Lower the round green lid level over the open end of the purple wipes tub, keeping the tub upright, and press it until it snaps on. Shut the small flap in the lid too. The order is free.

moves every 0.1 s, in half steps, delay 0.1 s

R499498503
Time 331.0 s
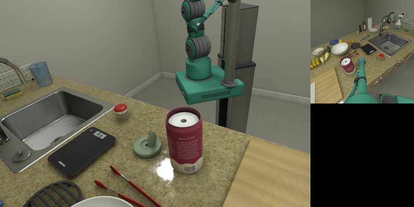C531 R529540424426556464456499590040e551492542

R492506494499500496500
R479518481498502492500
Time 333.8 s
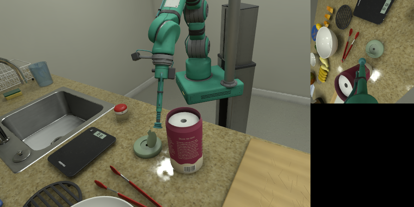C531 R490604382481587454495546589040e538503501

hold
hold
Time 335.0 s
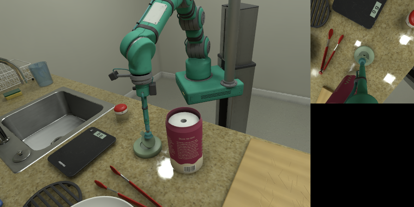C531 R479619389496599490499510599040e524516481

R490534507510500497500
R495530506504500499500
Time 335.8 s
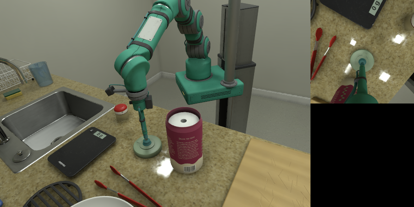C531 R477629390499600497500503600000e520524474

hold
hold
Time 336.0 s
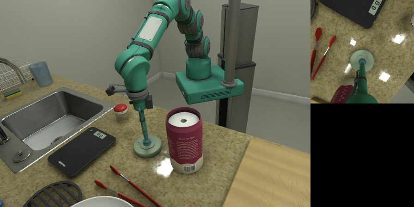C531 R477629390499600497500503600000e520524474

hold
R498478501
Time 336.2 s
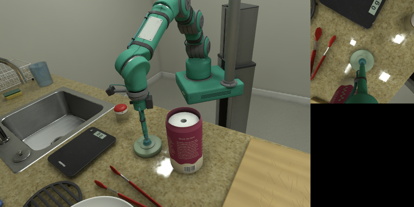C531 R477629390499600497500503600000e520524474

R498454501
R500424500
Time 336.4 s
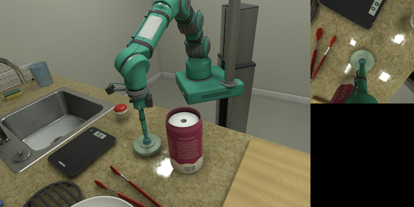C531 R477626390499600497500503600000e520523475

R500408500
R498398501
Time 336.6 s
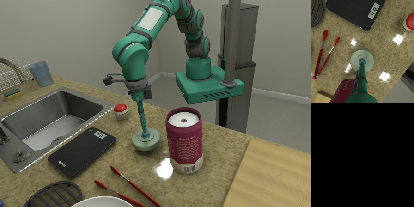C531 R477618390499600496500504600000e521521476

R498398501
R499396498
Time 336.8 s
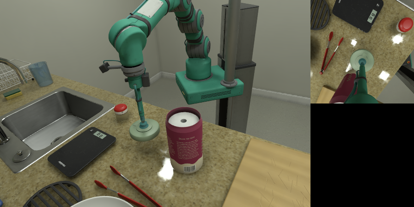C531 R477606390499600496500504600000e521519478

R504396499
R517402495
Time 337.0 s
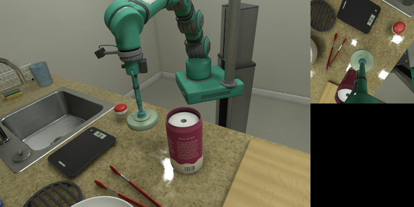C531 R477595390499600496500504600000e522518479

R536410489
R562430483
